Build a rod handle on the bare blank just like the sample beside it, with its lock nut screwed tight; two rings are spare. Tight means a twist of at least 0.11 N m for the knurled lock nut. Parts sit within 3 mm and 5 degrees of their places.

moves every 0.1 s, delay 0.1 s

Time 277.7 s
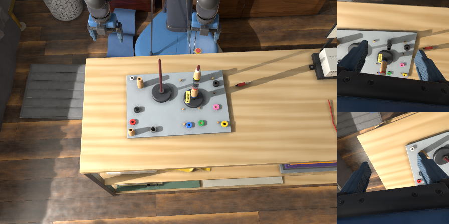C569 R440768431500600500600500492094e452732507 L533768431500600500600500491094e555735503

hold
B502500501
B506501504
B513502508
B519504512
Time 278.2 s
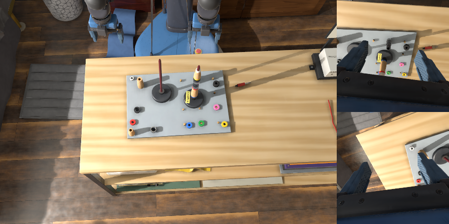C569 R441768429500600500600500492094e452733505 L534768430500600500600500492094e556735502

B524504516
B528505518
B530505520
R500500500 B531506520
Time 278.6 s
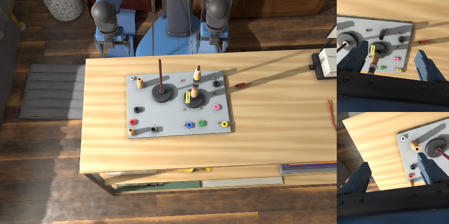C569 R449768414500600500600500497094e456733493 L542768419500600500600500497094e559735494

B530506520
B528505519
B525504517
B521504513
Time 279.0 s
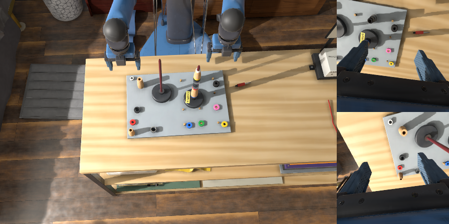C569 R459768397500600500600500503094e462732476 L552769408500600500600500503094e565734484

B515503510
B509501506
hold
hold
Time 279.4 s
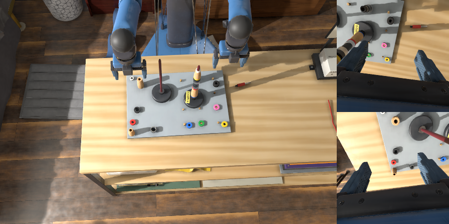C569 R464769390500600500600500506094e465732467 L556769402500600500600500506094e568734478

hold
hold
hold
hold
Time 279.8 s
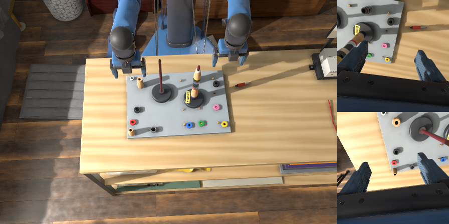C569 R463768391500600500600500506094e465732467 L556768404500600500600500506094e568734478

R501502500499506498460 L500502499498494501460
R501503503497513496460 L499504499496487503460
R500504506495522493460 L498507500494477506460
R501505507494531490500 L497510500492468508460
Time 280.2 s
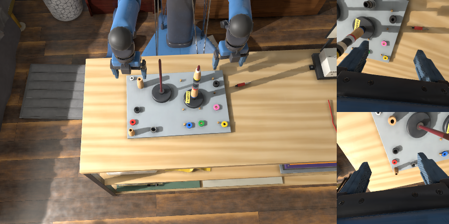C569 R464770391504600497600496492094e465733469 L556770402497600496598504519084e568735480

R502506506495537487460 L498511500491462511464
R502506505495538485464 L499510499492460514500
R502505505496538484500 L498509499493461516500
R502504505498538483500 L498509500494461517500
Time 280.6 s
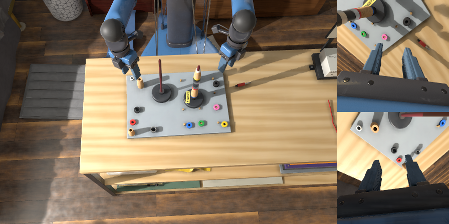C569 R465772393519597483578475442042e463737478 L555775402486597479569524568041e571739489

R502504505499537481500 L499509501495461518500
R502504506500537480500 L498508502495462520500
R503504506501536479500 L498507502496463521500
R503503506502535478500 L498506502497464523500
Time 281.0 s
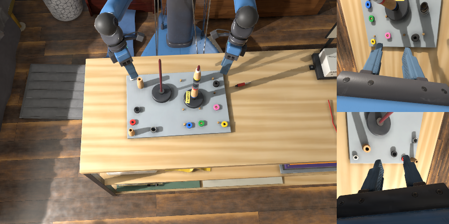C569 R466774396532589468525459412041e462740490 L554778403477589461512542590041e573741502

R504504506503535477500 L497507502498464524500
R505503506503535477500 L497508502499465525500
R505503508504534476500 L497507503500466527500
R505503509504532475500 L497507503500467527500
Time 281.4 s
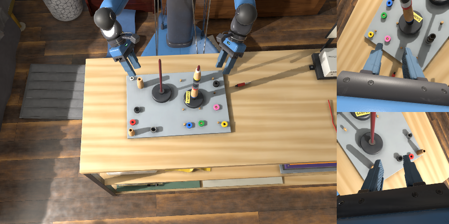C569 R467775398540578452463466413041e464742501 L553782403471578445449536578041e573742514

R505502509504530474500 L498507504500469527500
R504501509504528475500 L498506504500472526500
R503500507504521482500 L499504503500479520500
R502500505503513489500 L499502502500487513500
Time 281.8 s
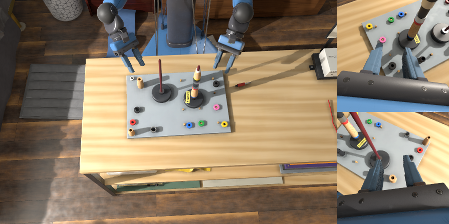C569 R469776403543566439422493438041e468742514 L552784405470567432412508546041e574741524

R501500502501506494500 L500502501500494506500
hold
hold
hold
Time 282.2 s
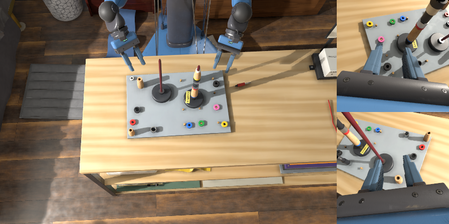C569 R470776403543564436417500445041e469741517 L552785405470564429408500539041e574741526

R500501500
R500505500e500505500 L500504500e500505500
R500511500e500512500 L500511500e500512500
R500519500e500518500 L500519500e500518500
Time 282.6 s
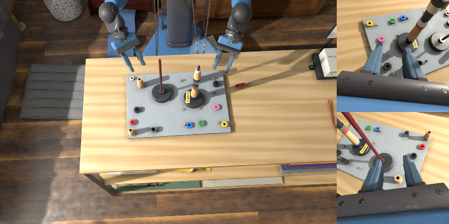C569 R470778403543564436417500445041e469742517 L552787405470564429408500539041e574742526

R500525500e500520500 L500525500e500520500
R500524500e500521500 L500524500e500521499
R500522500e500521500 L500522500e500521500
R500520500e500521500 L500520500e500521500
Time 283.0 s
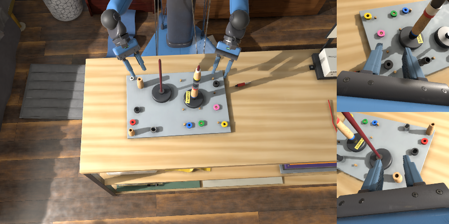C569 R470788403543564436417500444041e469751517 L552797405470564430408500539041e574750526

R500520500e500521500 L500520500e500521500
R500518500e500521500 L500518500e500521500
R500513500e500521500 L500513500e500521500
R500506500 L500506500
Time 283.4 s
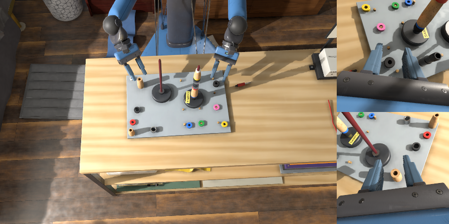C569 R470797403543564436417500445041e469760517 L552805405470564430408500539041e574760526

hold
hold
hold
hold
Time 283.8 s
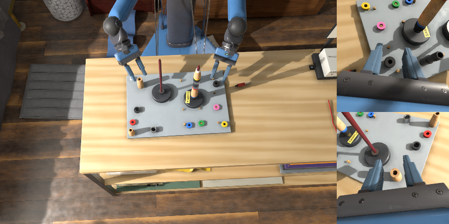C569 R470798403543564436417500444041e469763517 L552806405470564429408500539041e574762526

L500510501
L500519502
L500522502
L500520501
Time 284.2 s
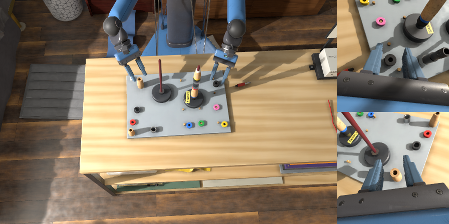C569 R470798403543564436417500445041e469763517 L552812406470564430408500539041e574762526

L500515501
L500509501
hold
hold
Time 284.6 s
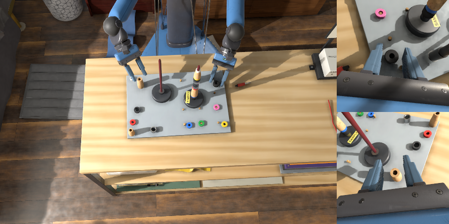C569 R470798403543564436417500445041e469763517 L552817406470564430408500539041e574763525

L500500500500500501460
hold
hold
hold
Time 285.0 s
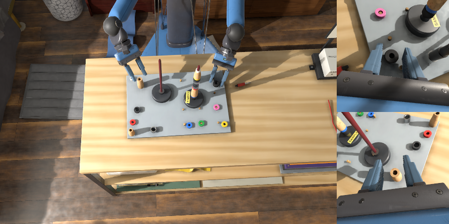C569 R470798403543564436417500444041e469763517 L552817406470564429408499539041e574763525

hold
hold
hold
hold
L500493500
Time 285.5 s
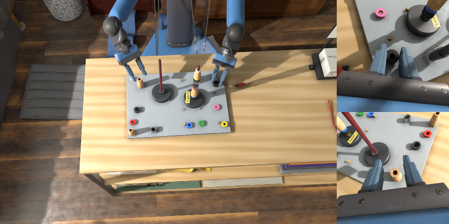C569 R470798403543564436417500444041e469763517 L552817406470564429408500539027e574763525

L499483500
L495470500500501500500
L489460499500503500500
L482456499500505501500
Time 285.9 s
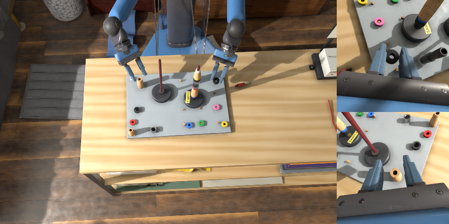C569 R470798403543564436417500444041e469763517 L550808406469564430408500540028e574762526

L476455499500506501500
L472456500500508501500
L470458500500509501500
L468459501500509501500
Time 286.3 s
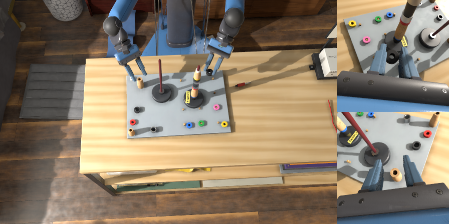C569 R470798403543564436417500445041e469763517 L539788406462564433413499549027e575763524

L467459501500509501500
L466460500500510501500
L466460499500510501500
L466460498500510500500
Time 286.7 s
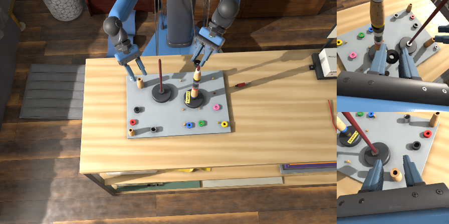C569 R470798403543564436417500445041e469763517 L525770406452563439421498561027e574763514

L466461497500510500500
L466462496500510500500
L466462495500509499500
L467464493500508499500
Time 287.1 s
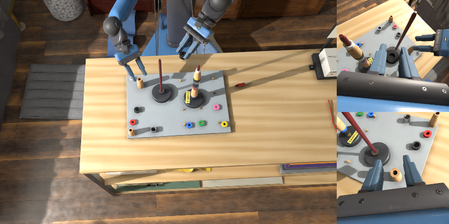C569 R470798403542564436417500445041e469763517 L510753404444563447430499572027e568762499

L469467492500506499500
L476477492500504499500
L485488493
L493495496
